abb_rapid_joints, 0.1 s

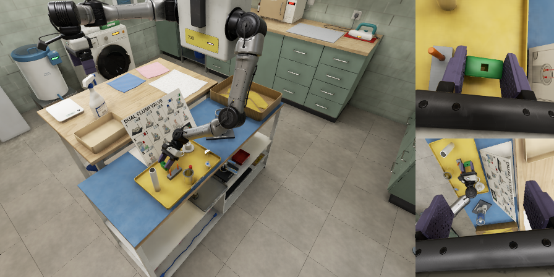R joints 92 28 -75 83 89 -102 -120, 596 -136 621, 4 3 -100, -8 -100 -4, 94. L joints 28 13 -89 67 -29 -54 -77, 454 40 62, 78 -4 -63, -6 -100 0, 45. Torso joints 611. Base. Camera 912 732 1012, -55 -46 -69, -64 77 0
T_ROB_R: MoveAbsJ [91.6,27.8,-75.4,83.2,88.8,-102.5,-120.2], vmax, fine, tool0;
T_ROB_R: g_MoveTo 94.0;
T_ROB_L: MoveAbsJ [27.7,13.5,-88.9,67.2,-28.8,-54.2,-76.5], vmax, fine, tool0;
T_ROB_L: g_MoveTo 45.3;
Set_torso [611.4];
Set_base [0.0,0.0,0.0];

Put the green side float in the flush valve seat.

T_ROB_L: MoveAbsJ [26.6,19.6,-90.7,80.5,-28.8,-59.2,-79.8], vmax, fine, tool0;
T_ROB_L: g_MoveTo 35.6;
